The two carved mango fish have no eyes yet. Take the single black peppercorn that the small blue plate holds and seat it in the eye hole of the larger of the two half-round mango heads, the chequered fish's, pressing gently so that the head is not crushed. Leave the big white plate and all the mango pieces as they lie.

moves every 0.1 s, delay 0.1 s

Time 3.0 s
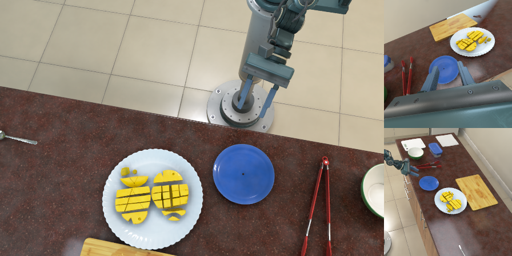C569 R537695330464555424409500542045

R505538466502497499500
R504540466502497499500
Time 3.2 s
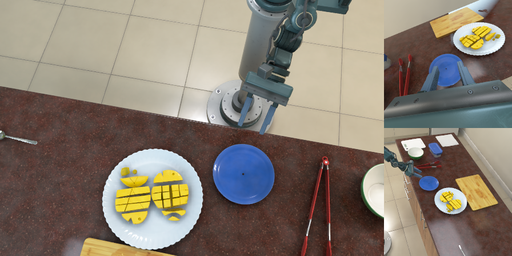C569 R538703322466556424409500540045

R502538469502498499500
R501535474502499499500
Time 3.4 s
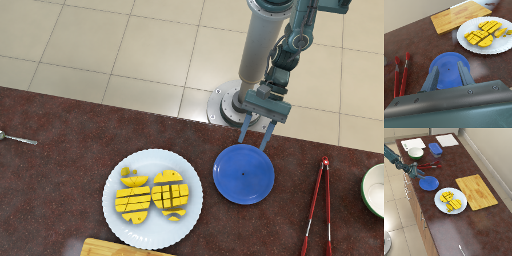C569 R538710317468557425408500539045

R500528481501499499500
R499519489
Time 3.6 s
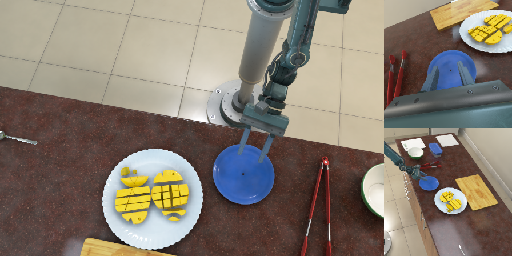C569 R539718311469558425408500538045

R498511494
R499507497
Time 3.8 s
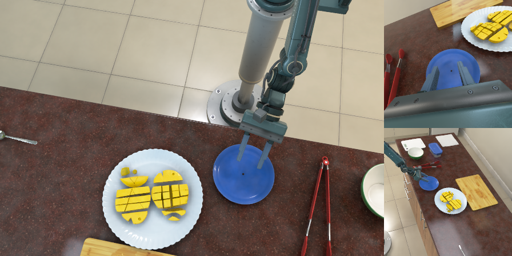C569 R538721310469558425408500538045

hold
R500501500
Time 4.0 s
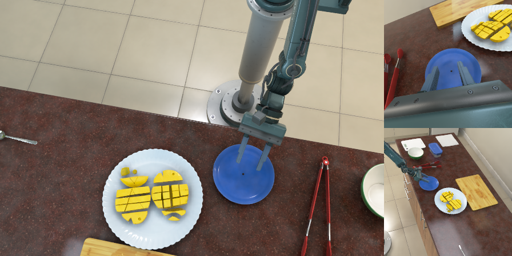C569 R538722309469558425408500538045

hold
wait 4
R499505498500500500492
